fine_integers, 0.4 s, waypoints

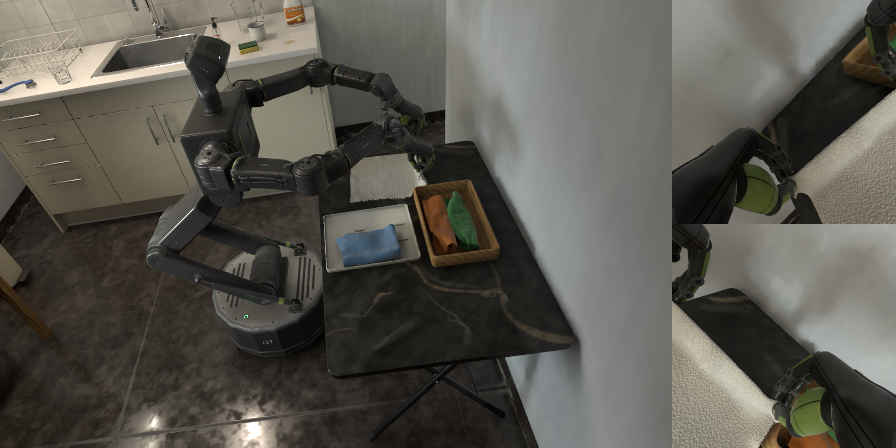R 667 -101 91, 0 0 -100, 98 17 0, 0, tips 16 40 123, 25 55 126, 6 55 124, -10 43 56, -22 42 51. L 668 111 91, -1 0 -100, -99 13 1, 1, tips 17 -39 123, 24 -55 125, 7 -55 124, -10 -43 56, -22 -42 51. Base. Camera 527 -1379 1029, -10 74 -66, 99 0 -15
66726,-10114,9139,20201,24051,-41,0,1578,4044,12326,2456,5548,12568,591,5461,12439,-1000,4279,5573,-2194,4195,5095,66788,11111,9121,20656,-23635,-90,142,1677,-3883,12327,2407,-5529,12516,667,-5521,12431,-998,-4323,5588,-2179,-4151,5115,0,0,0

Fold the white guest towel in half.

69072,-10241,6557,20191,24003,10,0,1678,5228,11897,2215,4761,12234,555,4873,12135,-1008,4267,5593,-2156,4195,5097,69092,11142,6431,20698,-23652,-37,0,1612,-4991,11895,2209,-4812,12249,596,-4982,12182,-1010,-4350,5567,-2141,-4150,5116,-5,-2,2
